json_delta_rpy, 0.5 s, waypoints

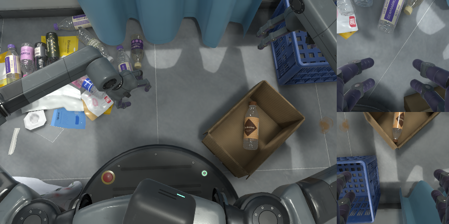R 603 -451 416, 0 0 -100, 0 100 0, 151, tips 22 -87 176, 22 87 176, -22 87 176, -22 -87 176. L 508 78 211, 11 -24 -97, 53 -81 26, 72, tips 22 46 176, 22 -45 176, -22 -45 176, -22 45 176. Camera 147 -39 1291, 25 -1 -97, -4 -100 0

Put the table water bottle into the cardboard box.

{"right": {"position": {"x": -0.1, "y": 0.0, "z": 0.1}, "rotation": {"roll": -0.1, "pitch": 0.0, "yaw": 0.0}, "thumb": {"thumb_x": 0.0, "thumb_y": 0.1, "thumb_z": 0.0}, "index": {"index_x": 0.0, "index_y": -0.1, "index_z": 0.0}, "middle": {"middle_x": 0.0, "middle_y": -0.1, "middle_z": 0.0}, "ring": {"ring_x": 0.0, "ring_y": 0.1, "ring_z": 0.0}}, "left": {"position": {"x": 65.1, "y": 173.9, "z": -69.8}, "rotation": {"roll": 1.6, "pitch": -1.1, "yaw": 16.0}, "thumb": {"thumb_x": 0.0, "thumb_y": 0.1, "thumb_z": 0.0}, "index": {"index_x": 0.0, "index_y": -0.3, "index_z": 0.0}, "middle": {"middle_x": 0.0, "middle_y": -0.4, "middle_z": 0.1}, "ring": {"ring_x": 0.0, "ring_y": 0.3, "ring_z": 0.0}}}
